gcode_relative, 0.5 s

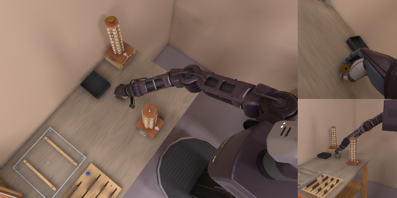R 600 -22 15, 0 0 -100, 94 34 0, 24, tips 12 20 104, 20 56 105, 5 57 105, -8 34 55, -18 33 50. Base. Camera 263 178 1083, 20 -25 -95, -79 -61 0

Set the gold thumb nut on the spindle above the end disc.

G91 G1 X-9.3 Y-1.1 Z71.6 A0.1 B0.0 C6.9 S8.0
M100 (thumb) 0.1 -0.1 0.4
M100 (index) -0.2 -1.9 0.4
M100 (middle) 0.0 -0.9 0.4
M100 (ring) 0.1 0.0 -2.9
M100 (little) 0.5 -0.7 -2.5
